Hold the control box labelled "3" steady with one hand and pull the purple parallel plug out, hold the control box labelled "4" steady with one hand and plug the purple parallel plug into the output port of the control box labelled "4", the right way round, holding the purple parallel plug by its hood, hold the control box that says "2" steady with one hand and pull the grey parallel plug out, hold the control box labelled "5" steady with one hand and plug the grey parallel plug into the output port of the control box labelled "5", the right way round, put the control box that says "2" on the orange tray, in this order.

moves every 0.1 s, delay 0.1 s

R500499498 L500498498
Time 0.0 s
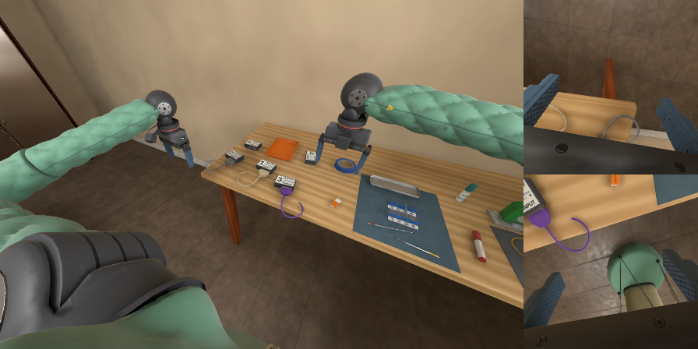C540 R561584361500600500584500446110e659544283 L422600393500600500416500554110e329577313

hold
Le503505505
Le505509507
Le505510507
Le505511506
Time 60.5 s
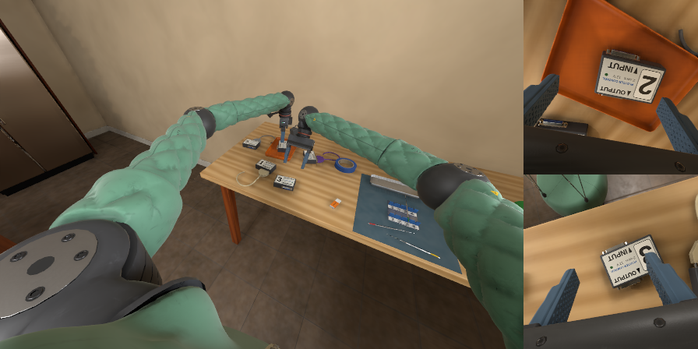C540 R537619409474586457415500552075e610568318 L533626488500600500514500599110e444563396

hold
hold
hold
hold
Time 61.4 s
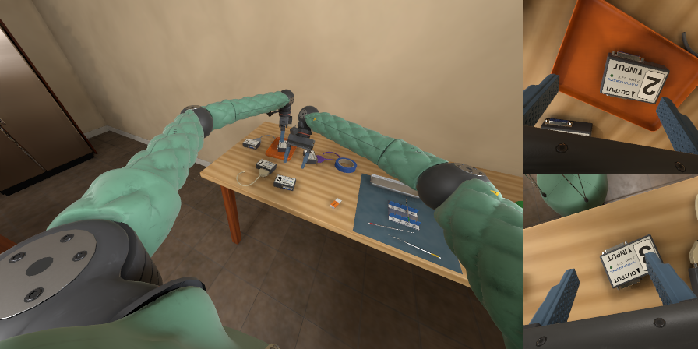C540 R537619409474586457415500552075e610568318 L533624486500600500514500599110e442561396

hold
hold
hold
hold
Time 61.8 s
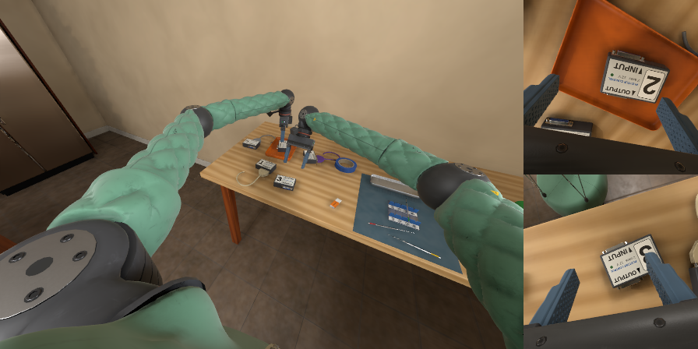C540 R537619409474586457415500552075e610568318 L533624486500600500514500599110e442561396

hold
hold
hold
hold
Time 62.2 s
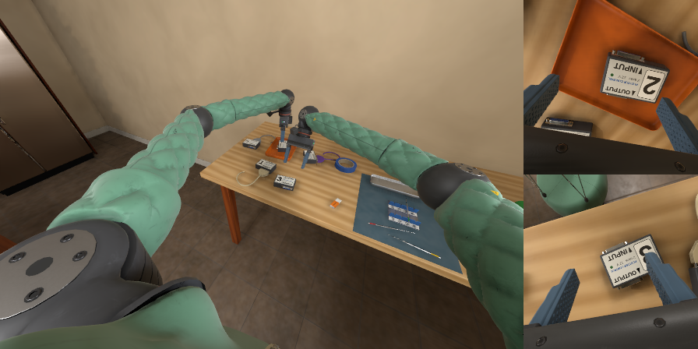C540 R537619409474586457415500552075e610568318 L533624486500600500514500599110e442561396

done
